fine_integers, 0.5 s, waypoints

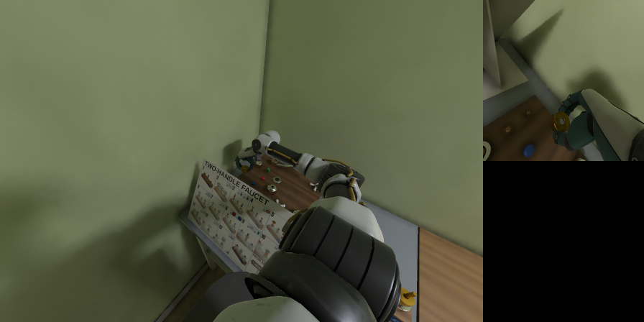R 434 -526 98, 0 -1 -100, 94 34 0, 34, tips 15 22 124, 24 72 125, 7 71 126, -9 40 60, -21 40 54. Base. Head -48 42. Camera 47 -69 689, 50 -55 -67, -74 -67 0
43405,-52558,9762,17969,25696,-67,3439,1521,2228,12434,2386,7188,12514,661,7147,12559,-949,3995,6048,-2059,3967,5435,0,0,0,-8372,7331

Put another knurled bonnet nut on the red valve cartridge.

43023,-45908,17087,9770,29867,-38,1997,1602,3024,12236,2287,6786,12414,562,6648,12362,-993,4088,5748,-2116,4088,5137,7,-1,1,-8346,7330
